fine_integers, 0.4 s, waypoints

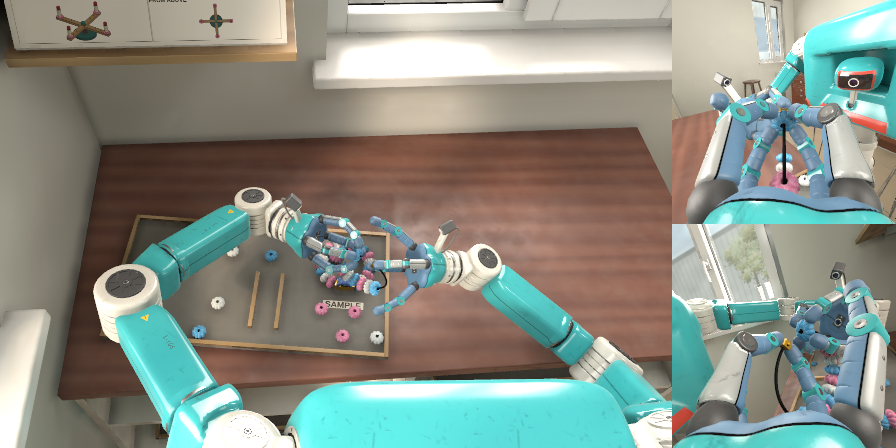R 389 74 199, -18 92 35, 39 40 -83, 6, tips 0 -9 123, 75 0 122, 0 10 123, -75 0 122. L 409 112 206, -53 -83 16, -58 49 64, 20, tips 0 16 123, 17 0 122, 0 -18 122, -17 0 122. Base. Camera -138 196 1080, 57 -5 -82, -3 -100 4
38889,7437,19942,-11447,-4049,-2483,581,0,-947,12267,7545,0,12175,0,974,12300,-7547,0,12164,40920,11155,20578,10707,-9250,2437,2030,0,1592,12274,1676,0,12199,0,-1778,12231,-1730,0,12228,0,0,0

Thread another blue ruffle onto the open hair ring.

38894,7436,19946,-11441,-4050,-2484,0,0,-304,11933,7483,0,12167,0,58,11843,-7501,0,12209,41412,12029,20164,9356,-8218,2422,569,0,1092,12074,1276,0,12099,-100,-1178,12031,-1153,0,12006,0,1,1
